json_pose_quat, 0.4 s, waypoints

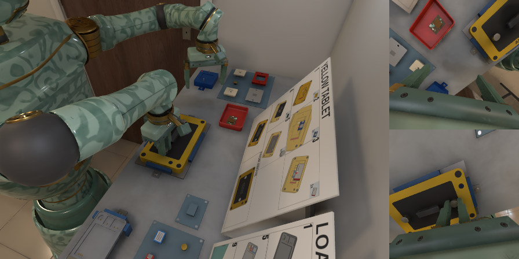R 420 73 44, -1 0 -100, -19 -98 0, 17. L 460 343 106, -1 -2 -100, -87 -50 1, 110. Camera 646 -330 565, -23 68 -70, 95 31 -1
{"right": {"position": [0.420, 0.073, 0.044], "rotation": [0.001, -0.996, 0.094, 0.004], "gripper": 0.017}, "left": {"position": [0.460, 0.343, 0.106], "rotation": [0.009, 0.865, -0.502, 0.001], "gripper": 0.110}}

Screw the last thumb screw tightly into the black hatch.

{"right": {"rotation": [-0.003, -0.847, 0.531, 0.003], "gripper": 0.009}}
